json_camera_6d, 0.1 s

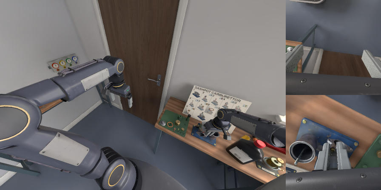R 453 269 659, 1 73 69, -100 0 2, 12. L -124 39 550, 0 73 68, -90 -30 32, 110. Base. Camera 741, 0 -73 -68
{"right": {"position": [0.453, 0.269, 0.659], "rotation": [-0.011, 0.687, -0.726, -1.000, 0.002, 0.016], "gripper": 0.012}, "left": {"position": [-0.124, 0.039, 0.550], "rotation": [-0.442, 0.609, -0.659, -0.897, -0.300, 0.324], "gripper": 0.110}, "base": [0.000, 0.000, 0.000]}

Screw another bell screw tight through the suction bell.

{"right": {"position": [0.461, 0.271, 0.657], "rotation": [-0.008, 0.682, -0.731, -1.000, -0.003, 0.009], "gripper": 0.011}, "left": {"position": [-0.125, 0.040, 0.549], "rotation": [-0.442, 0.611, -0.657, -0.897, -0.300, 0.324], "gripper": 0.110}, "base": [0.000, 0.000, 0.000]}
